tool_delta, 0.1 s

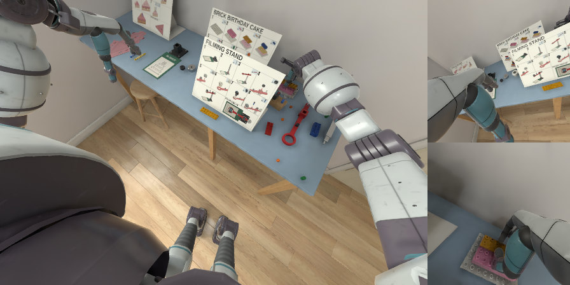R 450 644 686, -5 100 7, 62 -2 78, 7, tips 25 38 133, 27 76 135, 9 55 78. L -306 335 448, 0 100 0, -31 0 -95, 119, tips 21 14 152, 30 -130 154, 6 -130 154. Base. Camera 679, 0 91 41, 100 0 0

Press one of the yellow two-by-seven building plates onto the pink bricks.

R500500502500500500501t500499500i500500500m500500500 L500500500500500500500 B500500500
